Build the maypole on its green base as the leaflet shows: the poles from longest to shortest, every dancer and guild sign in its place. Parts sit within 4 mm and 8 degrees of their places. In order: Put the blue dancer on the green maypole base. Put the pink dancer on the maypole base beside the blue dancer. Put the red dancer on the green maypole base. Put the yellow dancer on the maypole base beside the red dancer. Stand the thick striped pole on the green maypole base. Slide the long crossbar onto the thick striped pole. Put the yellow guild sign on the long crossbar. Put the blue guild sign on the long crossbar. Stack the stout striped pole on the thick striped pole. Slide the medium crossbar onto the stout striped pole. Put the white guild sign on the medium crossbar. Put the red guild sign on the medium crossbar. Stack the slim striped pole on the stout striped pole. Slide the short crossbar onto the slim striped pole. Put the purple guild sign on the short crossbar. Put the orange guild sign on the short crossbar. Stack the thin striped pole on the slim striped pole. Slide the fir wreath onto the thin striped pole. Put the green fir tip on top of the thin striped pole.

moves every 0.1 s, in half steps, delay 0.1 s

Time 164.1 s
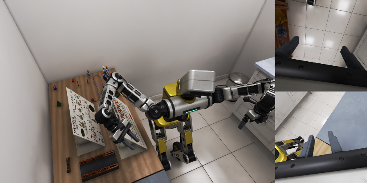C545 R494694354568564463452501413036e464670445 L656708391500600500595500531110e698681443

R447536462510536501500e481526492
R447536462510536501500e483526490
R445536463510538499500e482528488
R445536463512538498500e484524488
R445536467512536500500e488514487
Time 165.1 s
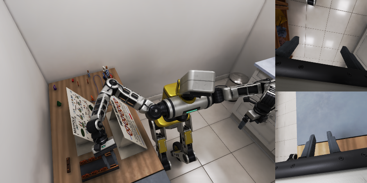C545 R466713337536573442408515463030e458676440 L656708391500600500595500531110e698681443

R440538504510536501500
R440540508510536501500
R441540514512536500500
R440540516512536498500
R440540518510538499500
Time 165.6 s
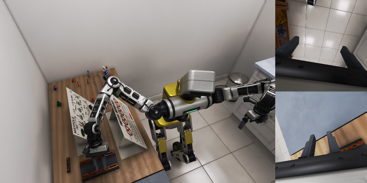C545 R448725338515579441402518500030e462669439 L655708391500600500595500531110e698681443

R440540518510538501500
R440540518510536501500
R440540518510536499500
R440540518512536498500
R440540520512536500500
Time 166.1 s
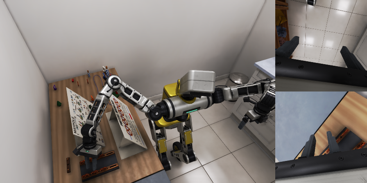C545 R432736343496584447408518535030e463663432 L655708391500600500595500531110e698681443

R440540520510536501500
R442540520510536501500
R442540520512536498500
R442540520512536498500
R442540520510536501500
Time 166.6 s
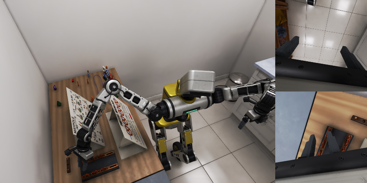C545 R418745348482589458423514562030e463661422 L656708391500600500595500531110e698681443

R442540521510536501500
R442538521510536501500
R442538521512538500500
R442540521512538500500
R444538521510536499500
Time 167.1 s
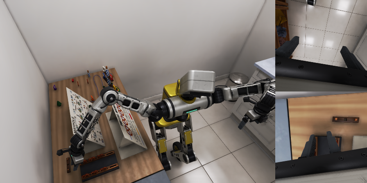C545 R402756353471593476448506585030e460663408 L655708391500600500595500531110e698681443

R454532518508530499500
R464524515506522501500
R481514508504512501500
hold
hold
